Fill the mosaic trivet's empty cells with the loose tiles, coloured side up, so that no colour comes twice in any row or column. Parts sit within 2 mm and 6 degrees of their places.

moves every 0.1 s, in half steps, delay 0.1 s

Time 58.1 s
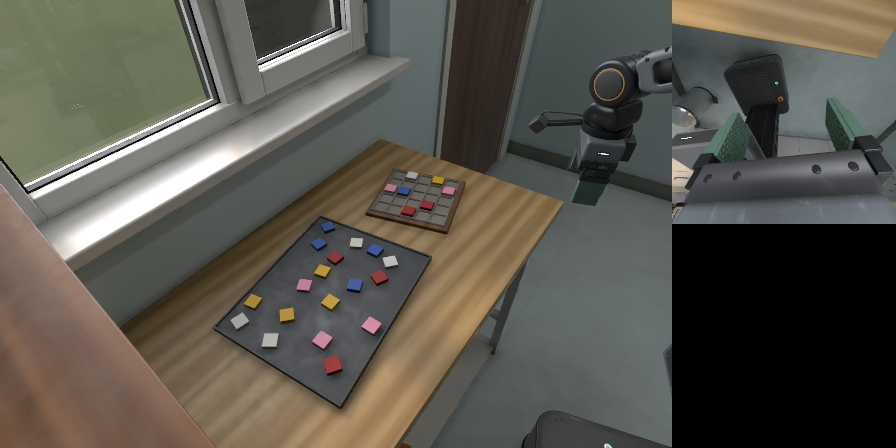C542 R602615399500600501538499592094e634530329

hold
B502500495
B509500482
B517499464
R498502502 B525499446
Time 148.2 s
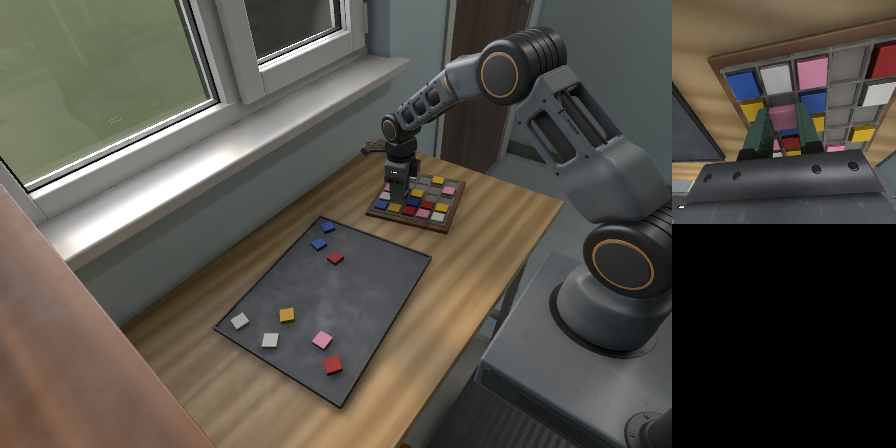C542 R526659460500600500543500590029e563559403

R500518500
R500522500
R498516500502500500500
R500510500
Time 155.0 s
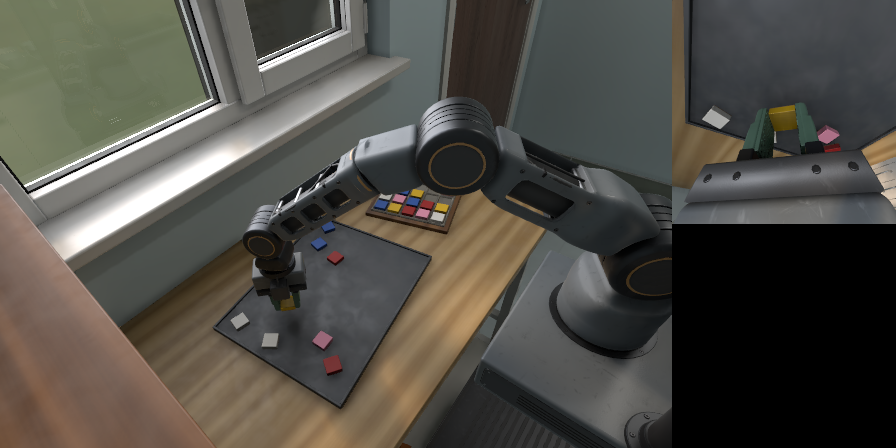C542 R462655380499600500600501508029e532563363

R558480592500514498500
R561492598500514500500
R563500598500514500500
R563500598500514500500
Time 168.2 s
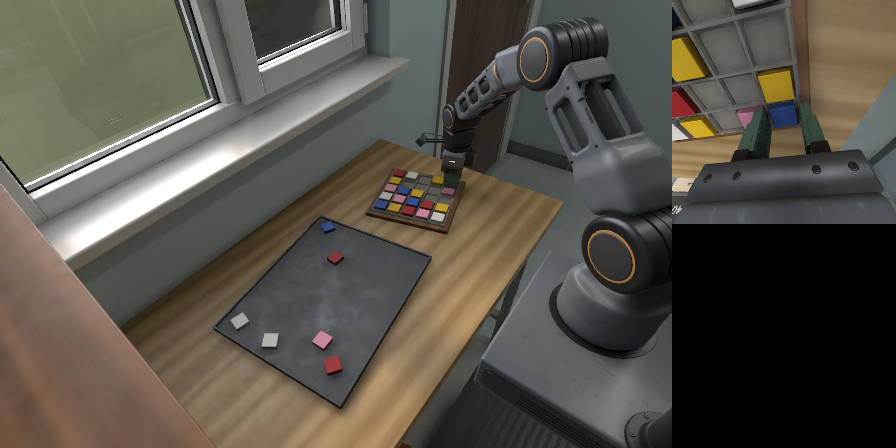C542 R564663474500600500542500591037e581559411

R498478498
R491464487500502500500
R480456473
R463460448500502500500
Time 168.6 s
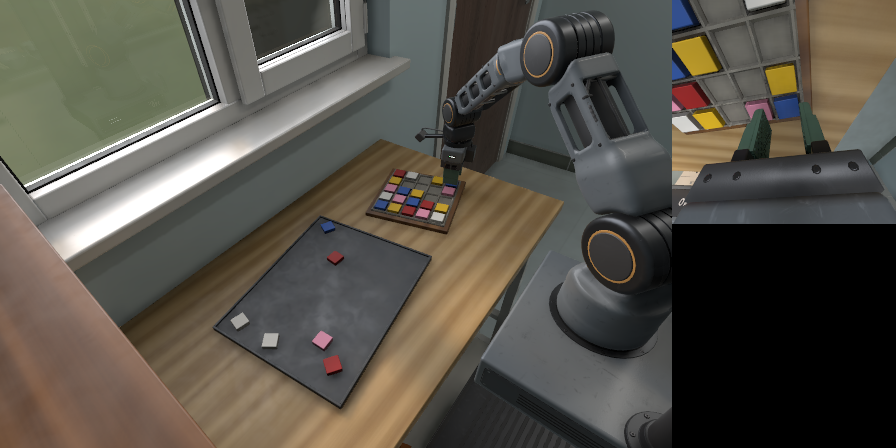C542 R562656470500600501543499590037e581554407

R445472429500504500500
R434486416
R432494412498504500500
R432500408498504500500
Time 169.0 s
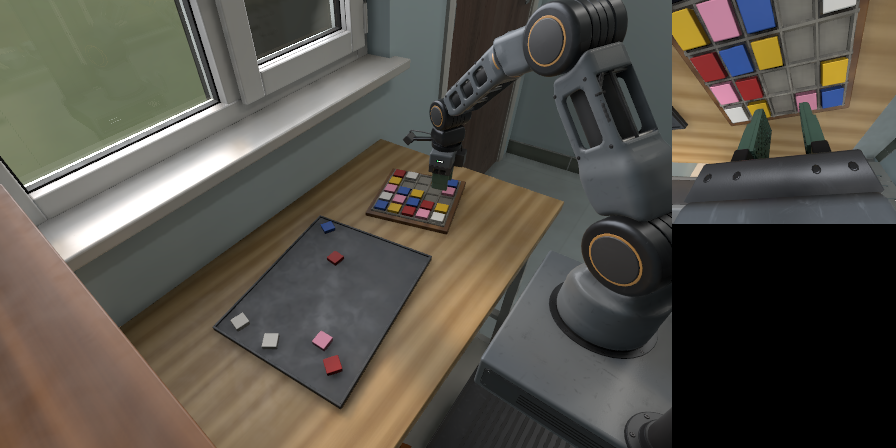C542 R548653452500600500546500589037e576546397

R432500408498504500500
R432500410500504500500
R432500410500504500500
R432500410500504500500
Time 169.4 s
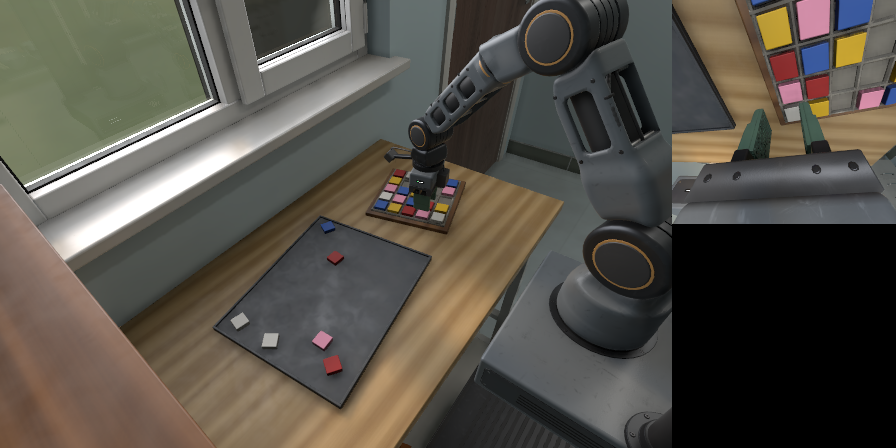C542 R534653433500600501548499587037e570542388

R432500410498504500500
R432500408498504500500
R432500410498504500500
R432500410500504502500
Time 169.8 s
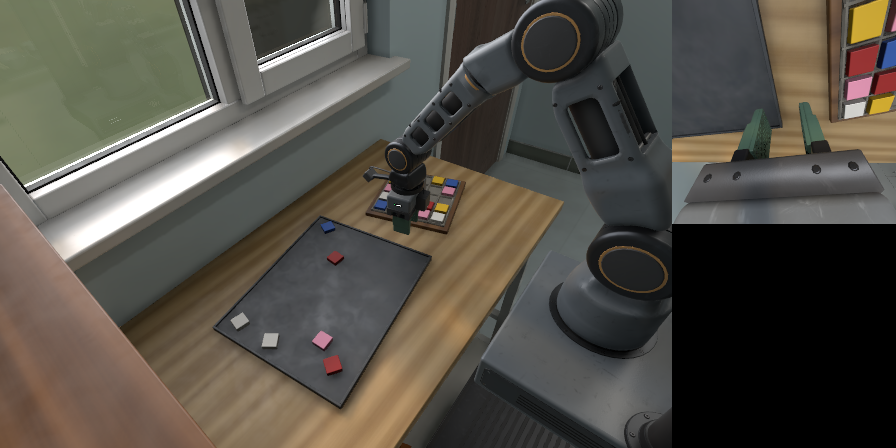C542 R521653417500600500551499586037e564540379

R430500410500504502500
R430498410498504500500
R430500410498504500500
R430500410498504500500
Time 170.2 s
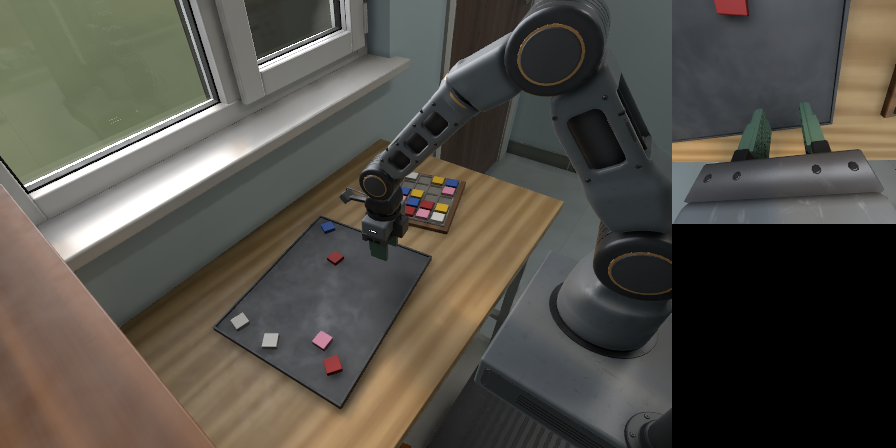C542 R507653398500600500553500585037e557541371

R432500410500504500500
R430500410
R430502410498504500500
R430504412
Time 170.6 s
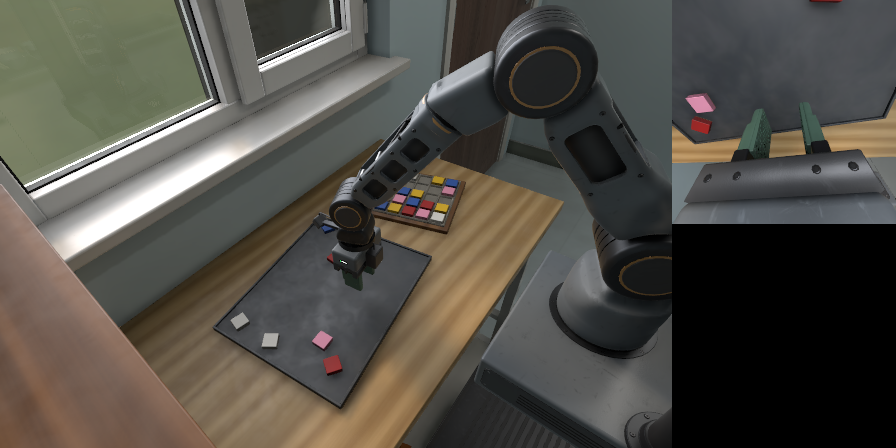C542 R491653377501600500556500583037e550543363

R432508412498504502500
R439514420500504502500
R447518431
R458524447498502500500
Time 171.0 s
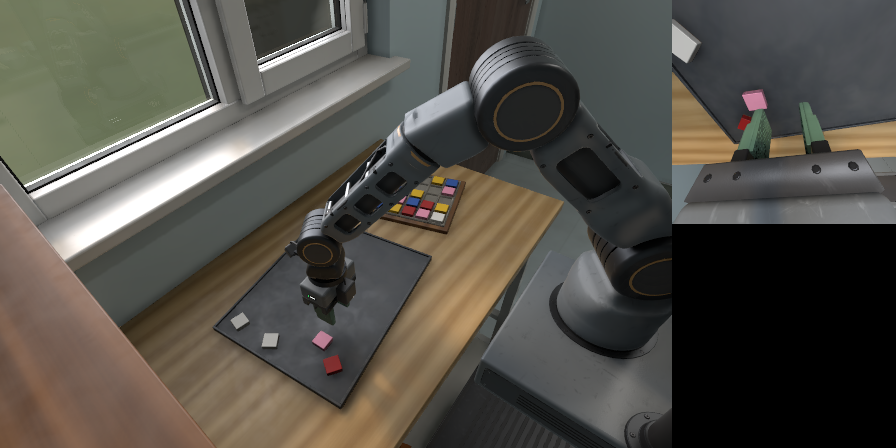C542 R479656361500600500558500582037e543549355

R469526462498502500500
R483526479
R493520490
R498512498
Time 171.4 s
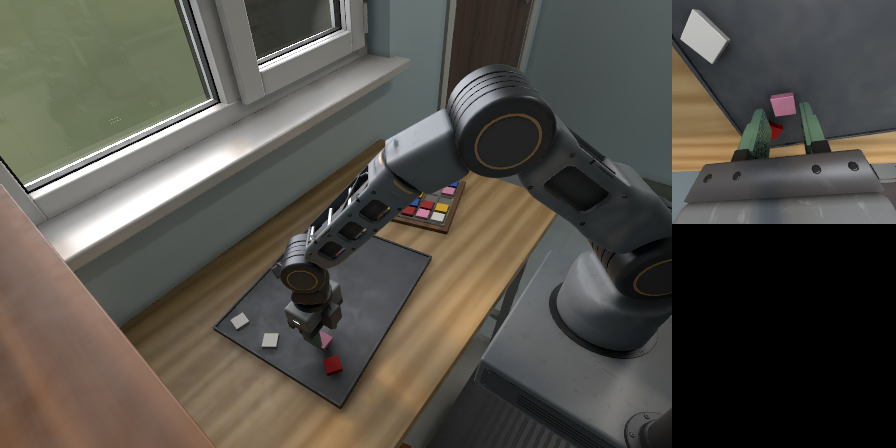C542 R476661356500600500558500581037e538554353

hold
hold
hold
R500510502500502500500
R500520504
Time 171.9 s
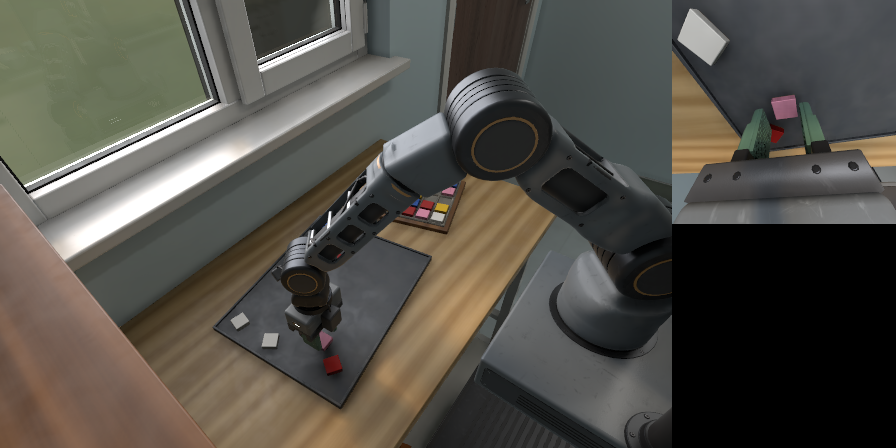C542 R476662356500600500559500581037e537554353

R500522504
R502518502
R502512500
R500508500
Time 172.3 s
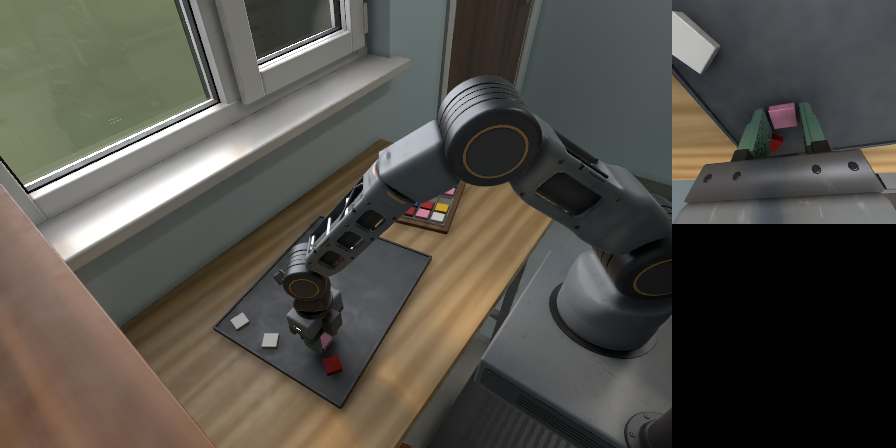C542 R476666357500600500559500581037e536556353

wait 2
R502500500500500500488
hold
R500500500
hold
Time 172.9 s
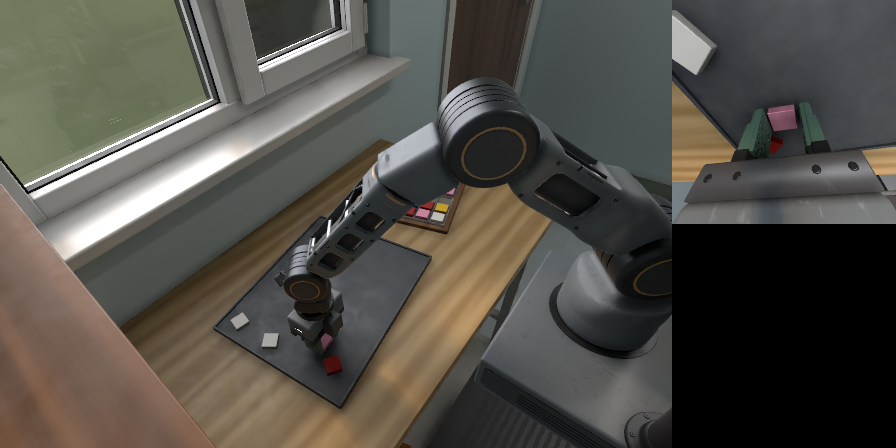C542 R476666357500600500559500581034e536556353

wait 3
R500500500500500500495
hold
hold
R500490500
R502478502
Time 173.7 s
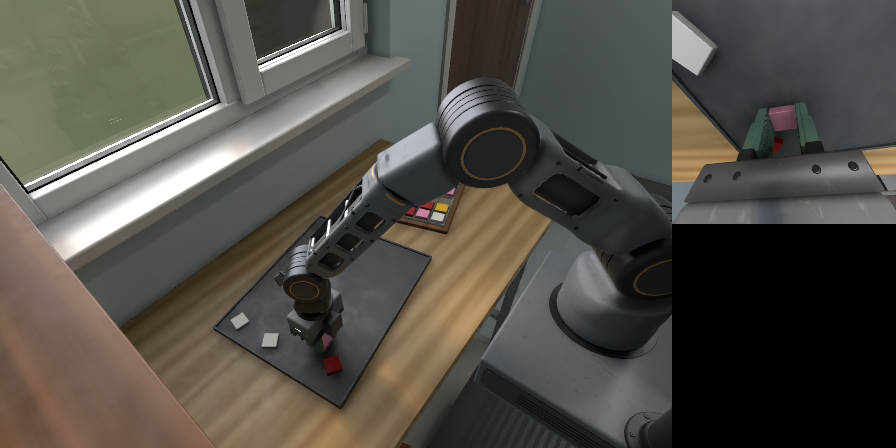C542 R476665357500600500559500581029e536556353

R507460510500498500500
R511448521
R525448544500498500500
R539460570500496500500
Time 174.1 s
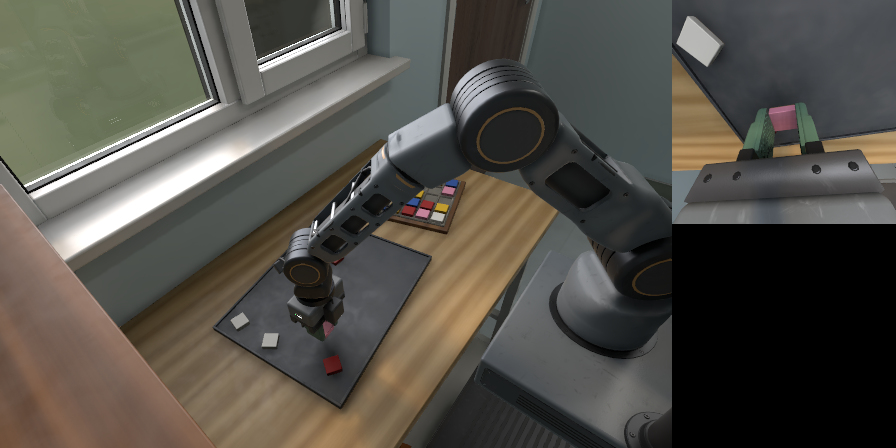C542 R480655363500600500558500582029e541550355

R548476587500496500500
R554490595500496500500
R556498597
R556500597502496500500
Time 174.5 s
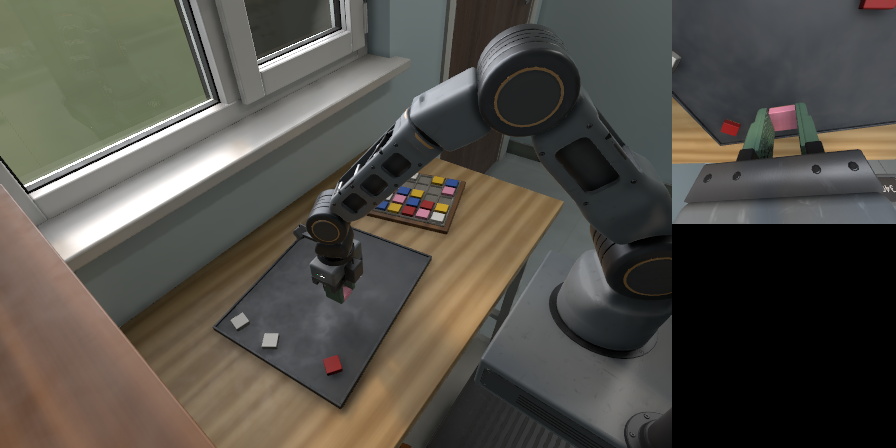C542 R489653381500600499556501583029e548545364

R554500597502496500500
R554500597500496498500
R555500599500496498500
R555500599502496500500
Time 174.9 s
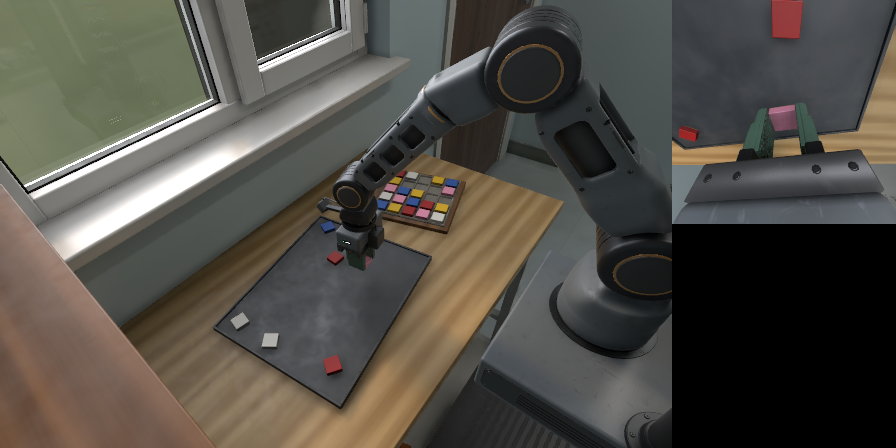C542 R502653404500600499553501585029e554544373

R556500597502496500500
R554500597500496500500
R554500597500496500500
R554502597502496500500
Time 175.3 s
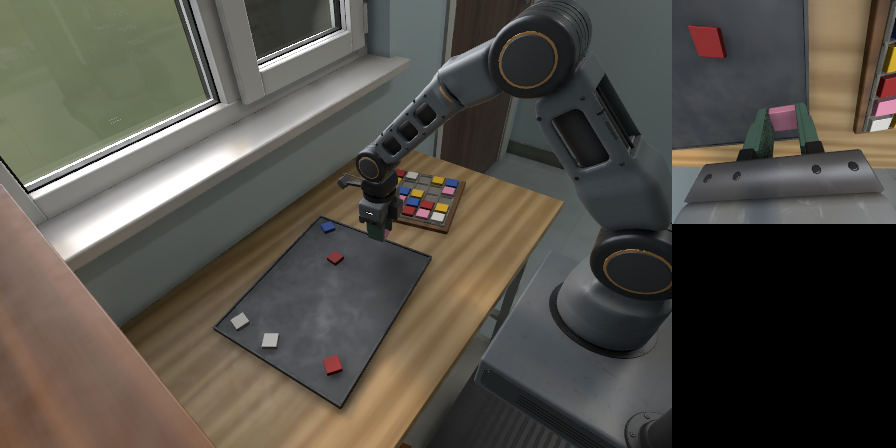C542 R512653421500600499551501586029e559544382

R554500597502496500500
R555500599500496500500
R555500599500496500500
R554502597502496500500
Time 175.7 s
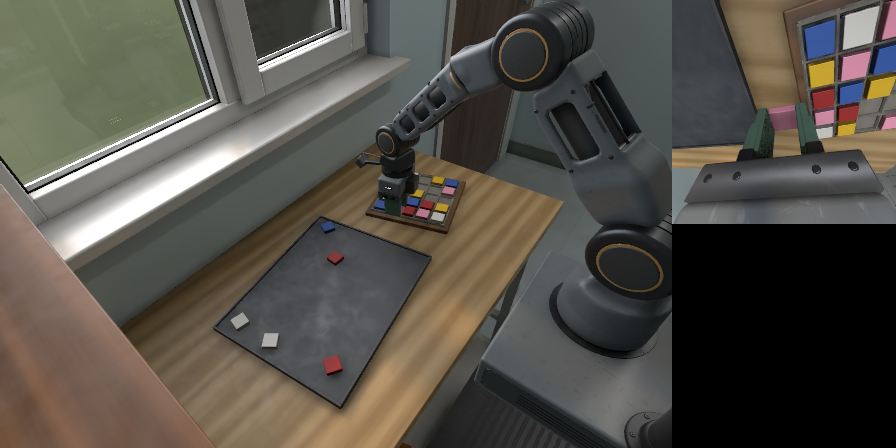C542 R526653444499600499548501588029e564548392

R554500597502496500500
R554500597500496500500
R554502597500496498500
R552506593502496498500
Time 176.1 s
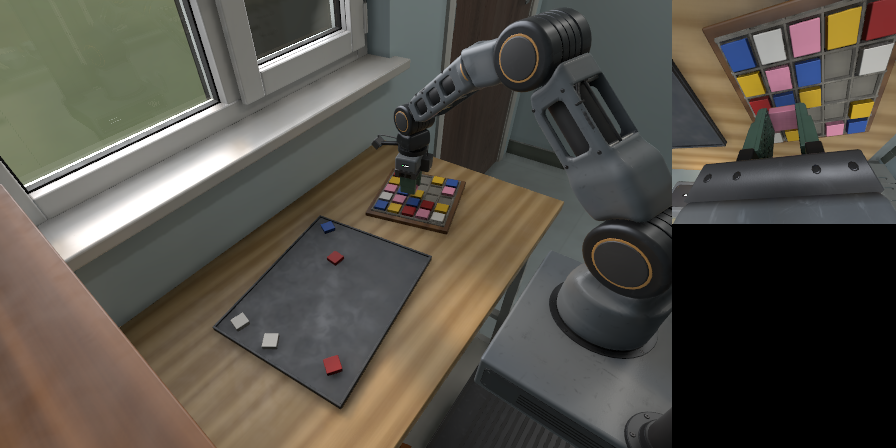C542 R536653462500600499545501589029e569554402

R548510585502496500500
R543512575
R534516560500498500500
R525518544
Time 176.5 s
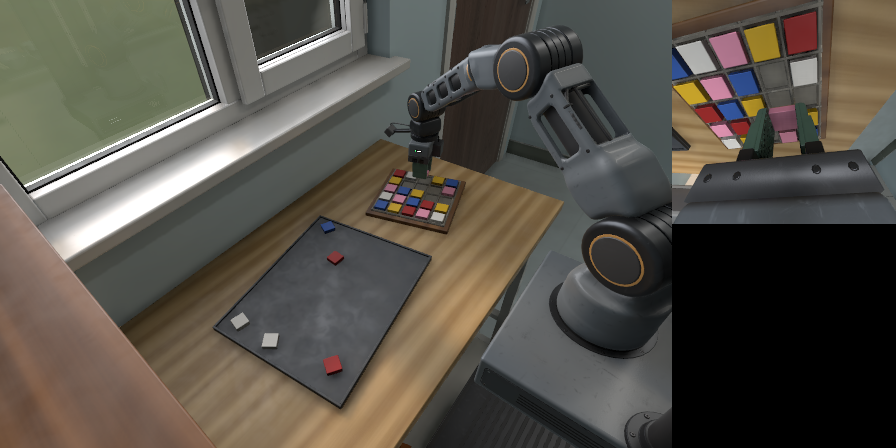C542 R545656479500600499543501590029e572563411

R514518527
R507514516
R502510506
hold
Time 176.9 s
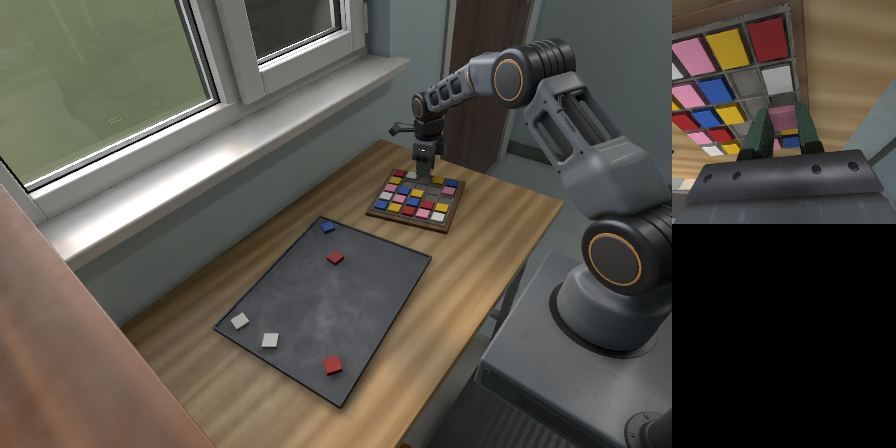C542 R547659482500600500543500590029e573567414

hold
hold
R500510498502498500500
R502520498
R502524498
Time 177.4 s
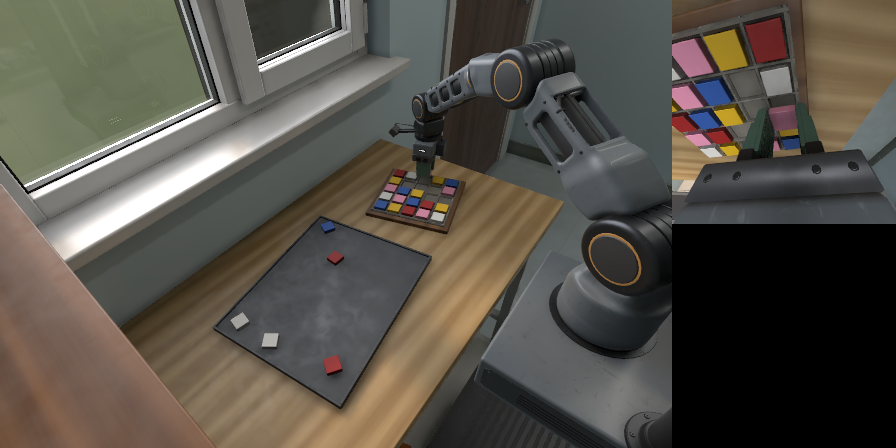C542 R547660482500600500542500591029e573567414

R500520500
R500512500
R500506500
hold
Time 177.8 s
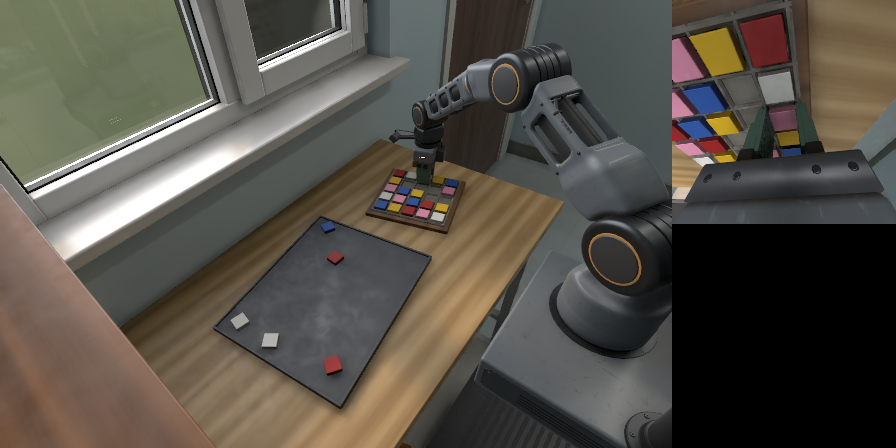C542 R547664482500600501542499591029e573569415

R500504500500502500510
R500504500500500500508
R500502500500500500500
hold
R502500498
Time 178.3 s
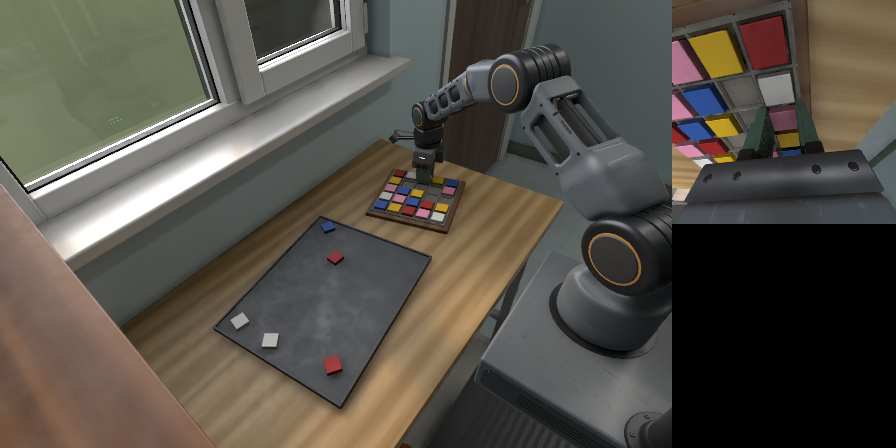C542 R547664482500600501543500590035e573569415

hold
hold
hold
R500490500
R498478498
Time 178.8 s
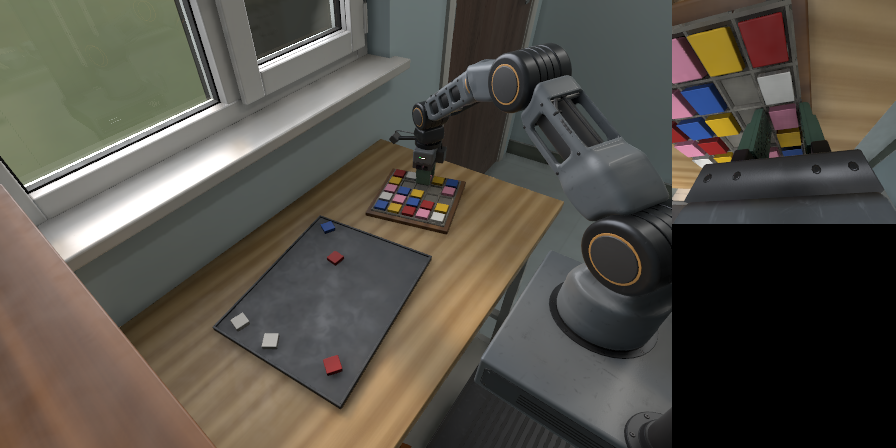C542 R547664482500600501543500590037e573568415

R491462491500498500500
R480452477500496500500
R463456452500494500500
R447468431500494500500
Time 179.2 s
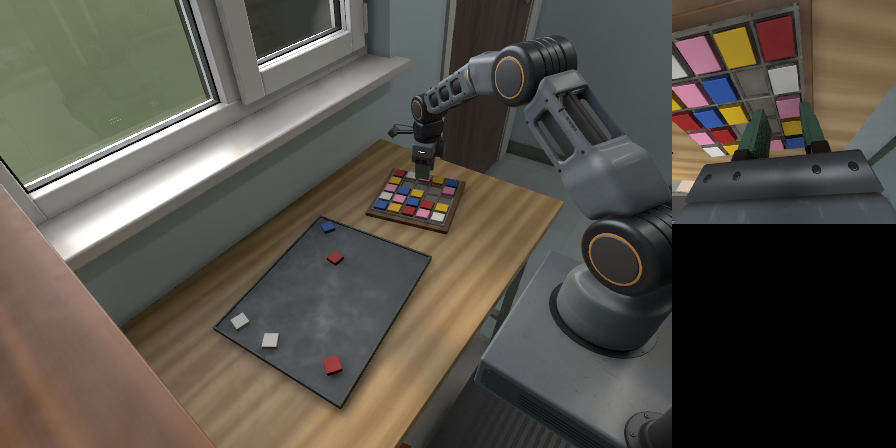C542 R543655477500600501541499591037e572561410

R436484418500492500500
R432492414500492500500
R430498410498492500500
R430500410498492500500
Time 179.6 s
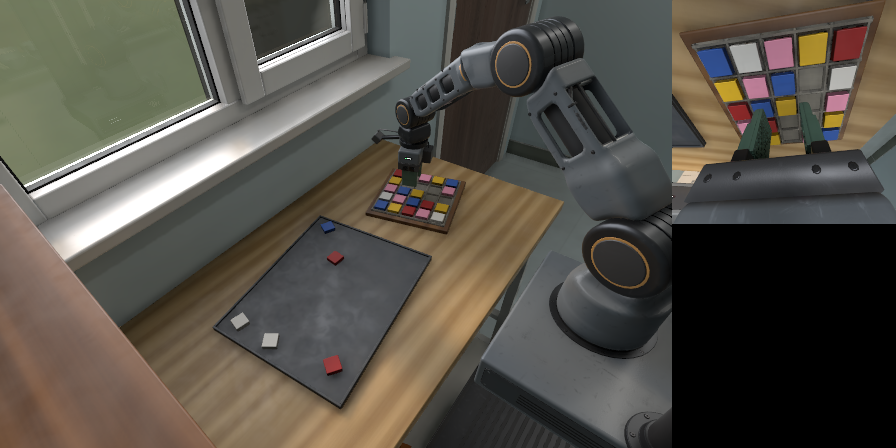C542 R529653459500600501536499593037e566554400

R430500410498492500500
R430500410500492500500
R430498410500492500500
R430500410498492500500
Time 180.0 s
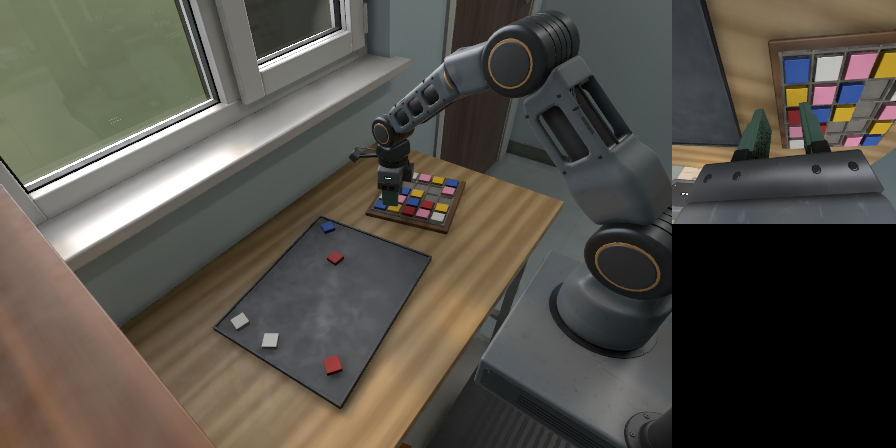C542 R514653440500600501530499595037e559550391

R430500412498492500500
R430500412500492500500
R430500412500492500500
R432500410498494500500
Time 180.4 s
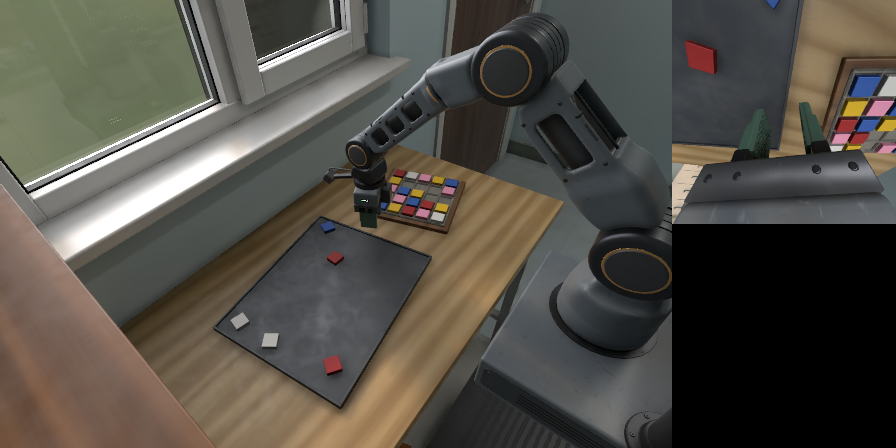C542 R500653421500600501525499597037e552549383

R432500410498494500500
R430500412500492500500
R430500412500492502500
R430500412498492502500
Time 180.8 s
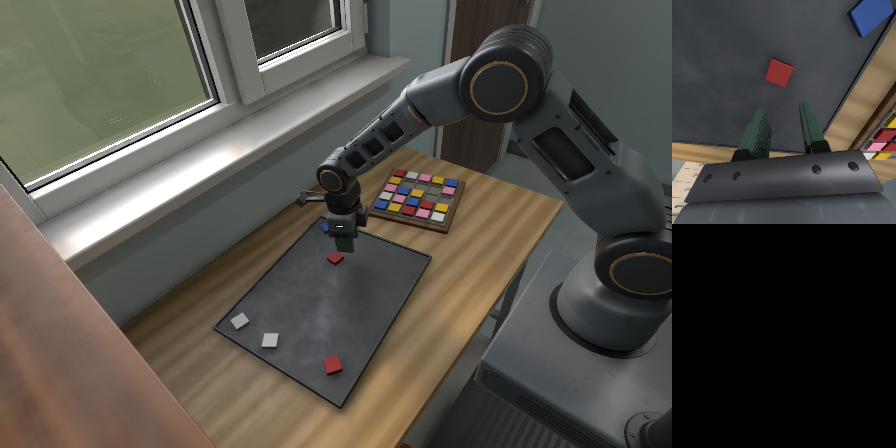C542 R485653403500600501520499598037e545551374

R430500410498492500500
R430500410500492500500
R430500410500492500500
R430500412498492500500
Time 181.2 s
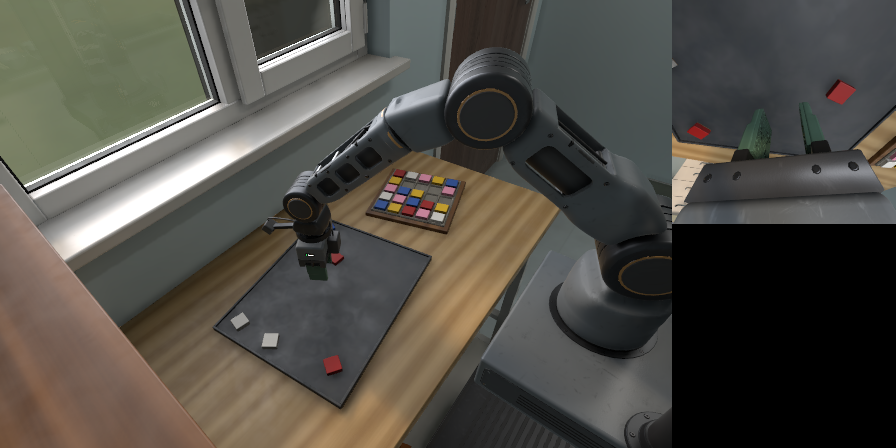C542 R472653386500600501515499599037e538556365

R430504414498492500500
R432508414500492502500
R439514422500492502500
R445518431
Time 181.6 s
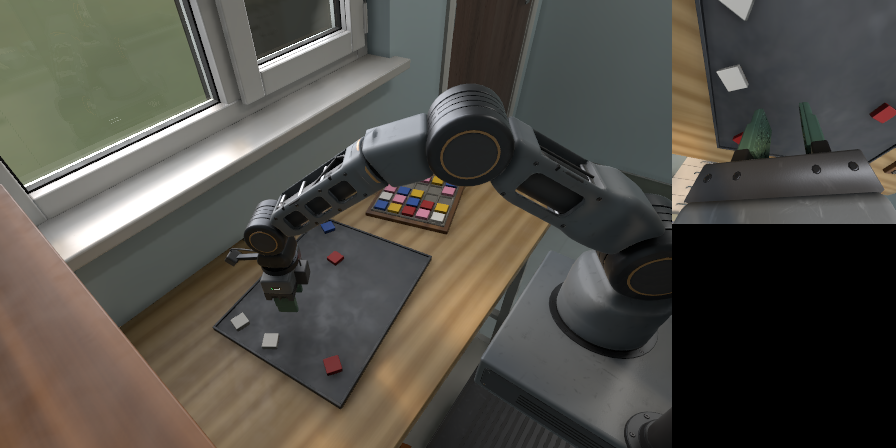C542 R458654368500600500509500600037e530564357

R458524447498496500500
R469528462500496500500
R483526481500496500500
R491520491
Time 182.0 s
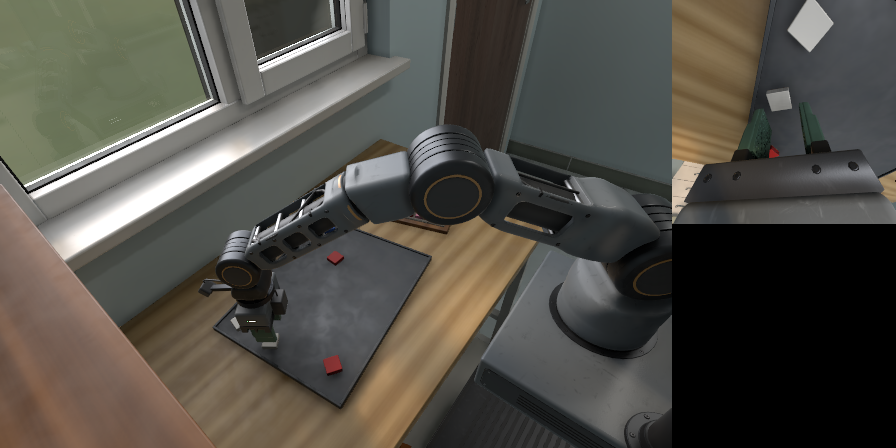C542 R450660357501600500506500600037e526573353

R498510498
hold
hold
hold
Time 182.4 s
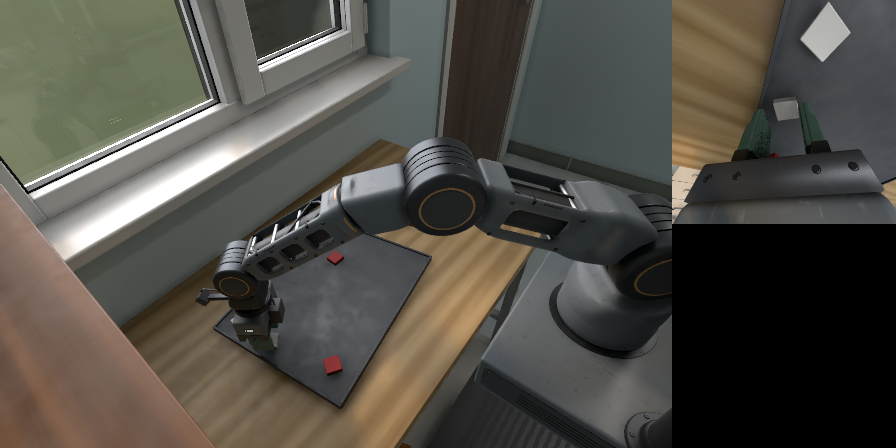C542 R449661357500600500505500600037e525574353

R502510504
R504520506500502502500
R504524506
R500516502
